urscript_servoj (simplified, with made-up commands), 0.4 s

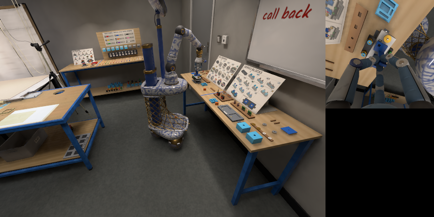R joints -35 15 9 116 -1 51 -158, 341 264 872, -4 0 -100, -93 -37 3, 4, tips 0 -9 145, 9 4 146, -10 5 146. Torso joints 429. Base. Camera 321 -1417 1392, -23 82 -53, 97 21 -9
servoj([-0.6032, 0.2649, 0.1523, 2.0165, -0.0165, 0.8897, -2.7586])
rq_move(248)
set_thumb([0.000, -0.009, 0.145])
set_index([0.009, 0.004, 0.146])
set_middle([-0.010, 0.005, 0.146])
set_torso([0.429])
set_base([0.000, 0.000, 0.0000])

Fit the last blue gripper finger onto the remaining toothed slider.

servoj([-0.6047, 0.2715, 0.1532, 2.0250, -0.0193, 0.8739, -2.7549])
rq_move(255)
set_thumb([0.000, -0.002, 0.141])
set_index([-0.007, -0.001, 0.137])
set_middle([0.006, 0.000, 0.137])
